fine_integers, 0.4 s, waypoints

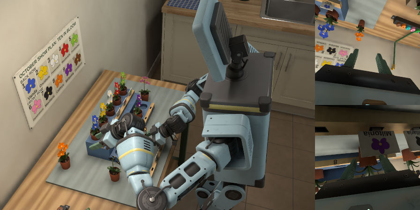R 389 17 874, 73 24 -64, -32 95 -1, 65. L 496 287 1131, 75 5 -66, -6 100 0, 53. Base. Camera 23 1073 2124, 20 -72 -66, -96 -29 2
38933,1657,87415,-3729,22368,1577,6532,49621,28678,113143,-695,22922,323,5255,0,0,0

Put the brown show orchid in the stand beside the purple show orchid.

38898,1645,87426,-3827,22354,1623,4532,49609,28708,113166,-720,23017,290,5255,47,-25,0
